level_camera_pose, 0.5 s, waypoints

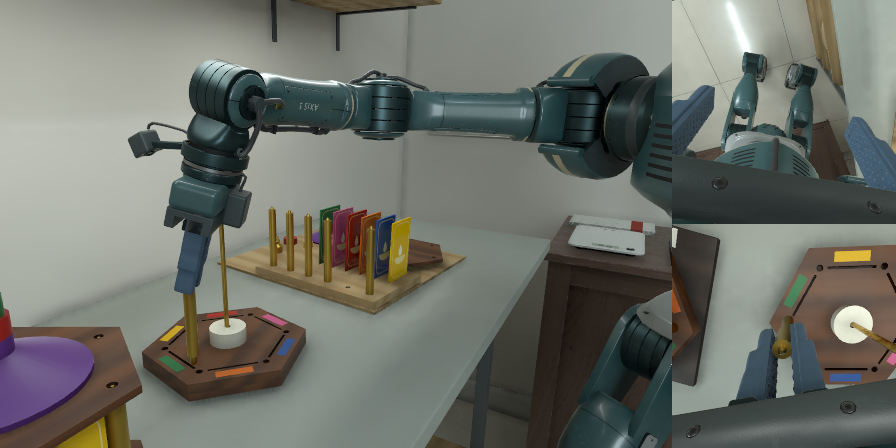R -165 203 520, -27 96 1, 2 -1 100, 13. L 237 -106 393, 0 100 0, -49 0 87, 110. Base. Camera 345, 0 26 97, 100 -1 0
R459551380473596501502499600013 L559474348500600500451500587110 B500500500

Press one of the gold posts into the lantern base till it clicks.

R460551380474597501502500600000
